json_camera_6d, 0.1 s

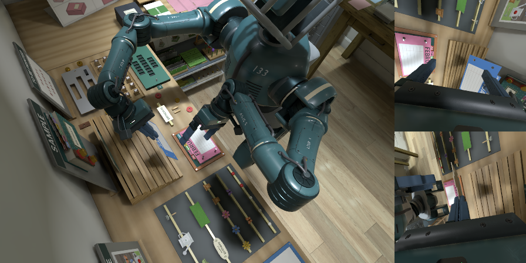R -137 10 782, 47 49 74, -79 61 10, 0. L -4 22 818, -52 65 55, -66 11 -75, 110. Base. Camera 936, 9 -49 -87
{"right": {"position": [-0.137, 0.010, 0.782], "rotation": [0.403, 0.627, -0.667, -0.788, 0.608, 0.095], "gripper": 0.000}, "left": {"position": [-0.004, 0.022, 0.818], "rotation": [0.545, 0.753, -0.369, -0.656, 0.109, -0.746], "gripper": 0.110}, "base": [0.000, 0.000, 0.000]}

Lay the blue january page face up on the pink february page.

{"right": {"position": [-0.132, 0.007, 0.791], "rotation": [0.339, 0.680, -0.650, -0.693, 0.648, 0.317], "gripper": 0.000}, "left": {"position": [-0.031, 0.028, 0.792], "rotation": [0.545, 0.755, -0.366, -0.565, 0.008, -0.825], "gripper": 0.110}, "base": [0.000, 0.000, 0.000]}
